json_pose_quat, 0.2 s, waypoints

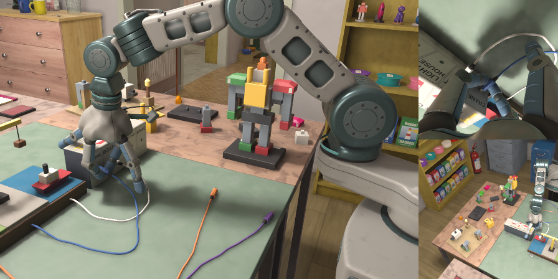R 676 198 47, 14 2 -99, -14 99 0, 5, tips 0 -11 156, 98 0 156, 0 13 156, -125 0 137. Base. Camera 74 662 460, 52 -75 -41, -81 -58 3
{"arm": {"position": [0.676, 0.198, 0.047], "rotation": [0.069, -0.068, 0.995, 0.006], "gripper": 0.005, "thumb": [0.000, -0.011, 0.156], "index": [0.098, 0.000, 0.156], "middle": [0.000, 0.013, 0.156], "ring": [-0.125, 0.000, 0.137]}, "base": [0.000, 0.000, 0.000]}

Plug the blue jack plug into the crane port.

{"arm": {"position": [0.679, 0.197, 0.041], "rotation": [0.034, -0.060, 0.998, 0.003], "gripper": 0.000, "thumb": [0.000, 0.006, 0.145], "index": [0.097, 0.000, 0.156], "middle": [0.000, -0.014, 0.139], "ring": [-0.118, 0.000, 0.144]}}
